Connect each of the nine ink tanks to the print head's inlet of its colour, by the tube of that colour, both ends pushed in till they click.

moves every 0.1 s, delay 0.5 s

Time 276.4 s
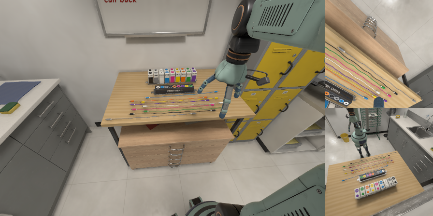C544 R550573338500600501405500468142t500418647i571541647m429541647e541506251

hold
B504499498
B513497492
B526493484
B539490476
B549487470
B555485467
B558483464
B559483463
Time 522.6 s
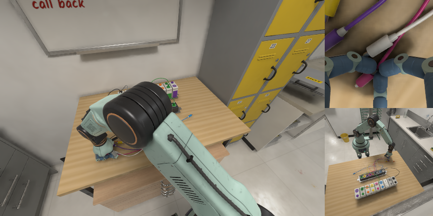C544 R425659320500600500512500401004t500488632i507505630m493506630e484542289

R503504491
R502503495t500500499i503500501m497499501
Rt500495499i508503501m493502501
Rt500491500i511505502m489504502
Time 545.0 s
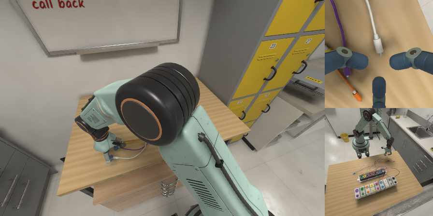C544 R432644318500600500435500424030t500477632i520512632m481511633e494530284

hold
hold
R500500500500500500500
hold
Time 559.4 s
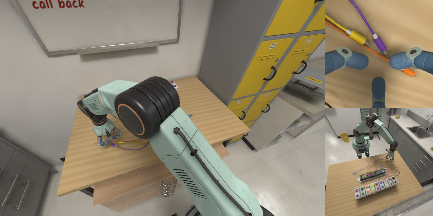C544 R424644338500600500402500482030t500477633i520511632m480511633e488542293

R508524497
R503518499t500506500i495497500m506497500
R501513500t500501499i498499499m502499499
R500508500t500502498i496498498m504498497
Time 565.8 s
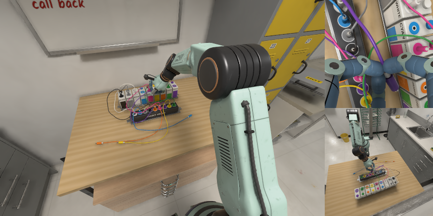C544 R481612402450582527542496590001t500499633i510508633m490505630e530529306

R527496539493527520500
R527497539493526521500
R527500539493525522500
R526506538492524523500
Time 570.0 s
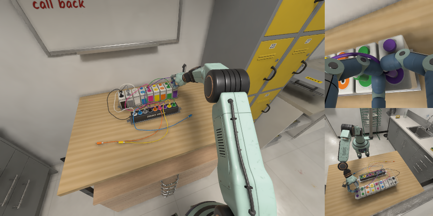C544 R516623449456560566570570483001t500498633i512504633m491505630e543552327

R500519502t500508496i488501496m502500499
R501517502
Rt500510493i485503496m504499497
R501514502
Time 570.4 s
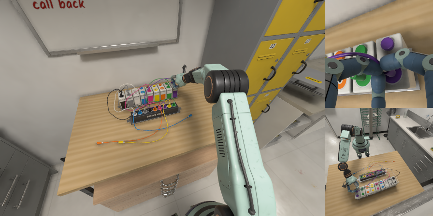C544 R517625449456560566570570483002t500497633i513503633m491504630e543553328

R500505502t500511493i484502496m505499497
R499497503t500512492i483502495m506498497
R499496503
Rt500511492i483499493m507497496
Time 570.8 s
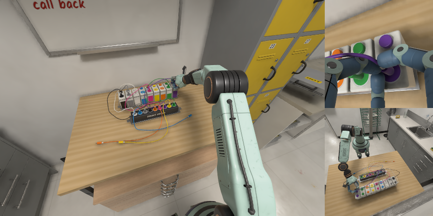C544 R517626449456560567570570483005t500495635i516498631m490504630e543553328

R500499502t500510491i483498492m508496495
Rt500511491i482497491m508496494
Rt500510491i483496491
R501500501t500503494i488499495m504498497
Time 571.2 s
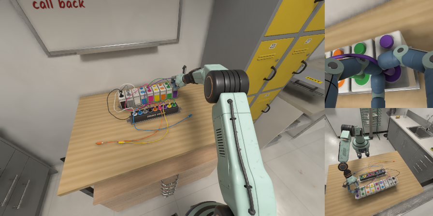C544 R517625448456561566570569482003t500497634i515499631m490505630e543552327

R501499501t500489498i498505499m496502501
Rt500480499i505509501m490506502
R500498500t500479500i507510501m490506503
R500498499t500482500i507509501m491506503
R500496499t500489500i504504501m496502502
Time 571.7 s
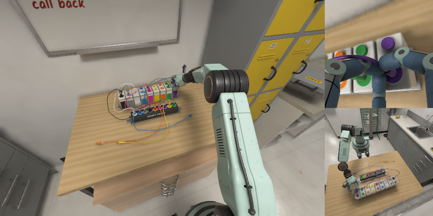C544 R517625448456561566569570482001t500499634i514501631m491506630e543552327

R502492496501499498500t500493500i501501501m499501501
R503487492502497496500t500497500i500499500
R501480486504492492500t500501500
R498473481507486487500t500505501
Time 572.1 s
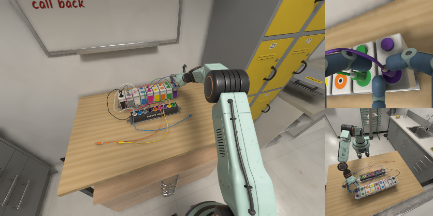C544 R517624448456561566570570482025t500479632i518509632m482510632e543552327

R493469475511479480500t500506501
R486468471513473475500t500504500
R479473468514469474500
R474480467514467474500
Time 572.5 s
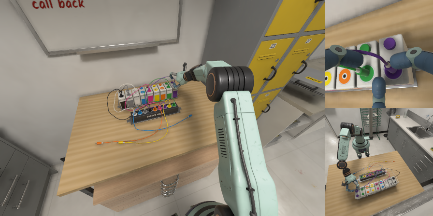C544 R518619446456561566573567486034t500471632i520512633m480512633e543549325

R470488465513466474500
R469494464512465475500
R469499464512464476500
R469502464512463477500
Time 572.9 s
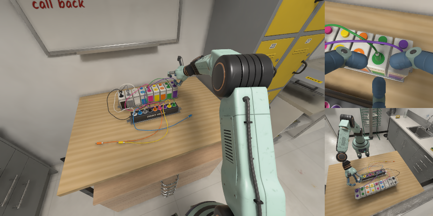C544 R513606434455564562589539524030t500477633i520511633m480512633e542537315

R469504464512463479500
R470505464512463480500
R470505465512462480500
R470504466512461481500
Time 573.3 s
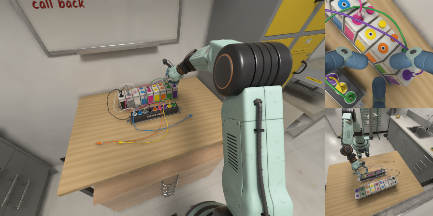C544 R500601418452571551570496572030t500477632i520511633m480512633e538528306

R470505465512460482500
R470505465512460484500
R471505466512460485500
R471504467512460486500
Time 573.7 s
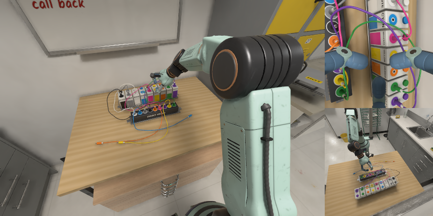C544 R487603402452579538515465592030t500477632i520511633m480512633e533523299

R471504467512459486500
R471505466511459487500
R471507467510459488500
R472509468511458488500
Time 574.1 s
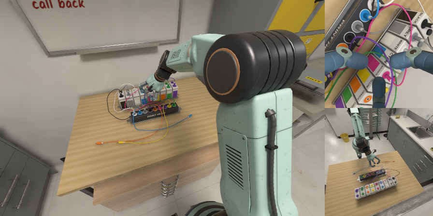C544 R473606386455586525451453573030t500477632i520511633m480512633e529521294

R473514469510457489500
R474518470508458489500
R476524473507458488500
R478529476506458489500
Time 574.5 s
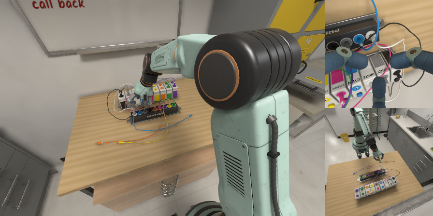C544 R461608371461591515411459521030t500477632i520511633m480512633e524520290

R480533479505457489500
R482536480504458489500
R482536481504459489500
R484535482503461490500
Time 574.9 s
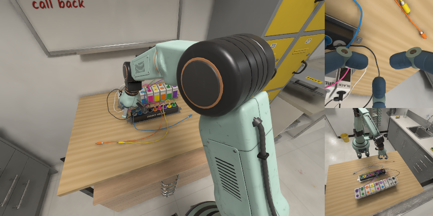C544 R449615357471596506413477456030t500477632i520511633m480512633e517521289

R486530484502467492500
R488524486501475494500
R491516490501484496500
R495509494500492498500
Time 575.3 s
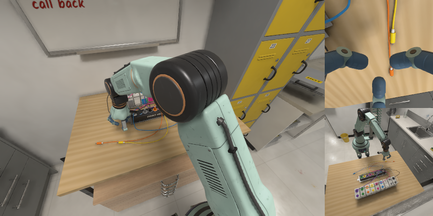C544 R441630347487599500456494410030t500477632i520511633m480512633e506528292

R498504498
hold
R500500500
hold
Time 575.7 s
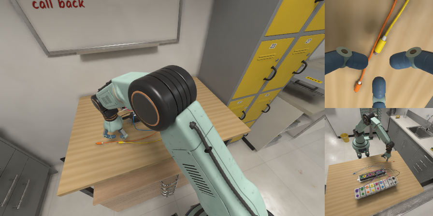C544 R435642341499600500500500400030t500477632i520511633m480512633e496536294

R501501500
R505506499
R509514499
R512522499501500500500
R513527498
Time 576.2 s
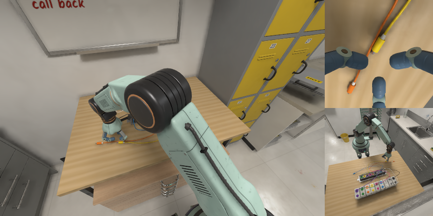C544 R434644340500600499504499400030t500477632i520511633m480512633e494538294

R509524498
R504518500t500505500i495497500m506497499
R501512500t500511500i490494500m510494499
R500508500t500501500i499500499m501499499
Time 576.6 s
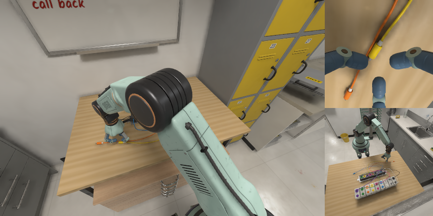C544 R437648339500600500504500400030t500477632i520511633m480512633e494538294

R500505500t500501499i496498498m504498498
R500503500t500503500i496498500m503498500
R500502500t500503501i497498501m503498501
R500503500t500503501i497498501m503498501
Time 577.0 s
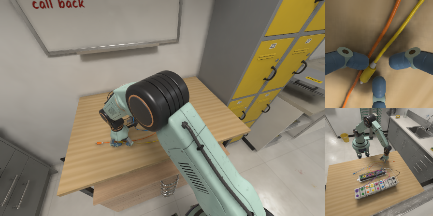C544 R440658339500600500504500400025t500479633i518510633m483510633e493540296

R500503499t500499501i496498500m499500500
Ri495498500
Ri495498500
Ri496497500
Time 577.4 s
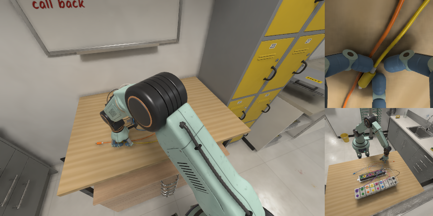C544 R440659339500600500504500400014t500484632i513507632m488507632e492541297

Ri496497500
Ri495497499
Ri495497499
Rt500499501i499499499
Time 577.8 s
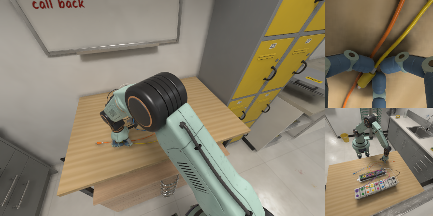C544 R440660339500600501504501400010t500485631i508505633m488507632e492541297

Rt500502500i497498497m503498498
Rt500504499i495497495m506496496
Ri494497495m507496496
Rt500504498i494496495
